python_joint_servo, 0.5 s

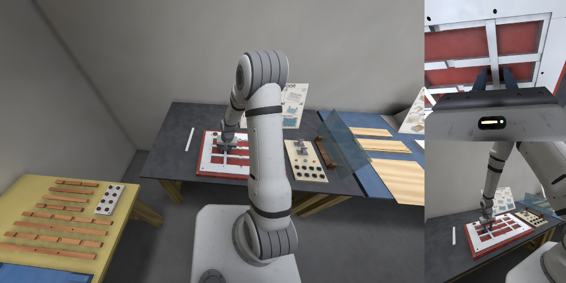R joints -11 37 120 0 23 15, 500 84 30, 0 0 -100, 6 100 0, 36. Torso joints 513. Base. Camera 0 152 738, 63 2 -78, 3 -100 0
arm.servo_j([-0.190, 0.643, 2.103, -0.004, 0.395, 0.258])
arm.gripper.move(0.036)
torso.move(0.513)
base.move(0.000, 0.000, 0.000)

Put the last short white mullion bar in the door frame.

arm.servo_j([-0.292, 0.636, 1.992, -0.003, 0.513, 0.367])
